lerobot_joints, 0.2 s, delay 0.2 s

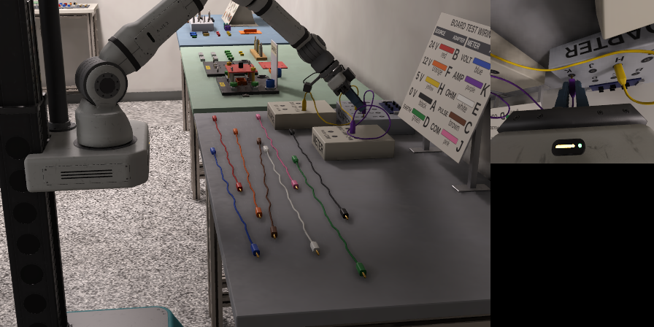R joints -19 47 83 -62 28 88, 793 158 82, 64 -22 -74, 31 95 -1, 12. Torso joints 462. Base. Camera 218 -1826 590, 11 94 -32, 99 -12 -1
{"j1.pos": -19.2, "j2.pos": 47.1, "j3.pos": 83.0, "j4.pos": -61.5, "j5.pos": 28.0, "j6.pos": 87.6, "grip.pos": 11, "t1.pos": 461.7, "forward.pos": 0.0, "left.pos": 0.0, "turn_left.pos": 0.0}

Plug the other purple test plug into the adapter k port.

{"j1.pos": -19.2, "j2.pos": 48.9, "j3.pos": 83.0, "j4.pos": -63.8, "j5.pos": 27.3, "j6.pos": 90.3, "grip.pos": 0, "t1.pos": 461.3, "forward.pos": 0.0, "left.pos": 0.0, "turn_left.pos": 0.0}
